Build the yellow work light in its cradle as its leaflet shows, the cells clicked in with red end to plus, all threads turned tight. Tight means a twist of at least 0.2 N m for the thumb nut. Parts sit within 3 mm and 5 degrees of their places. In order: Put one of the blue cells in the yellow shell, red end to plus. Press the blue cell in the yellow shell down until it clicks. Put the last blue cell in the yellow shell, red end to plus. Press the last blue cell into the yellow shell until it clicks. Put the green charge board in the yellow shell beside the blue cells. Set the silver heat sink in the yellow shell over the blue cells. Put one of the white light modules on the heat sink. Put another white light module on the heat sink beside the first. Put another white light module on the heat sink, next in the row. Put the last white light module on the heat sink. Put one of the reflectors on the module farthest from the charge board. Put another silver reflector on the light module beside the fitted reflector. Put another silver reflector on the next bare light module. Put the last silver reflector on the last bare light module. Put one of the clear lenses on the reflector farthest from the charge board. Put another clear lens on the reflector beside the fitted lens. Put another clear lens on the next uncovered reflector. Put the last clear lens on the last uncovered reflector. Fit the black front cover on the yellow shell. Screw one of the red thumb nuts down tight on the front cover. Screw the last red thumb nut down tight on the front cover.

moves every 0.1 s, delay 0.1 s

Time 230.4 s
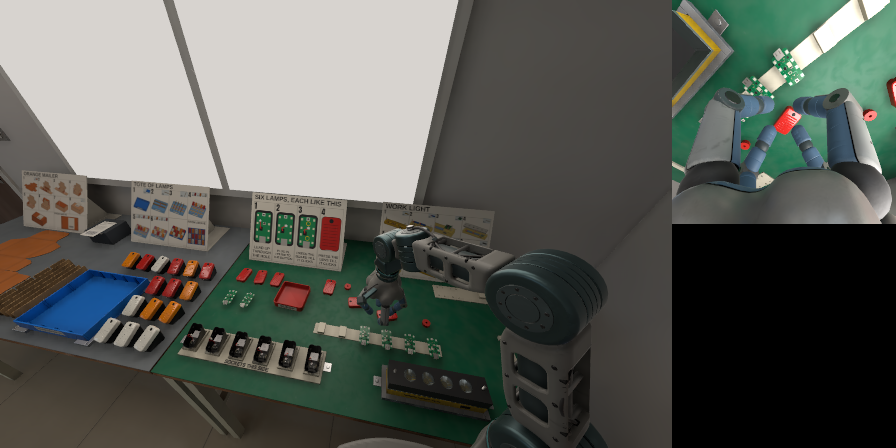C534 R532653357500600499501501600040t500469656i529500656m500529656r471500656e565560300

R474509547501474500500m500505502r495500502
R474508547501474500500
R474508547502474501500
R475509546502474501500
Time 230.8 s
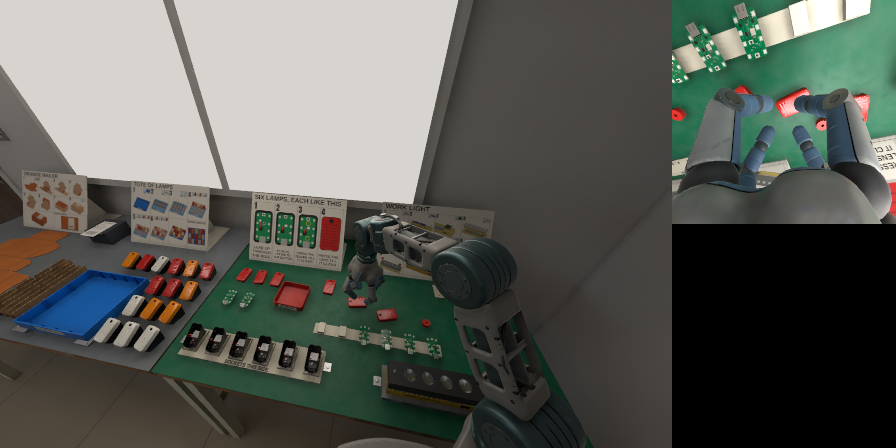C534 R521657377500600498463502593045t500468657i532500657m500532657r468500657e554569318

R478513540501476500500
R482517532501479500500
R489518519501487500500
R497514507502494500500
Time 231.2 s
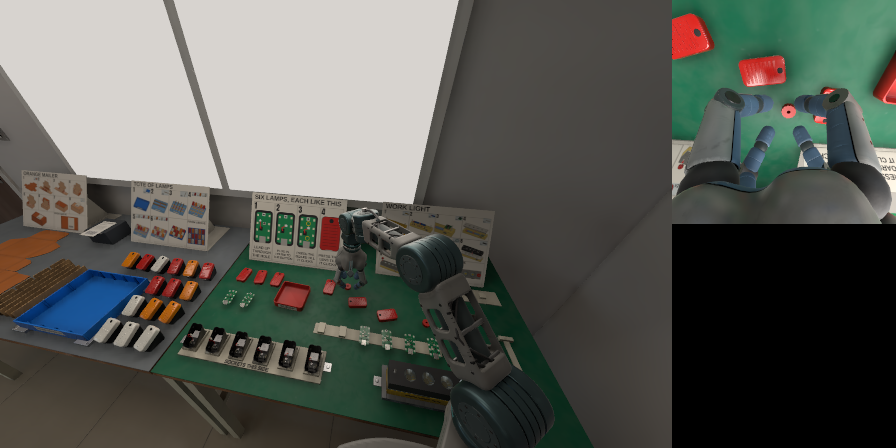C534 R512662394500600499433501574046t500467657i532500658m500532657r468500657e544579332

R500508501
hold
hold
hold
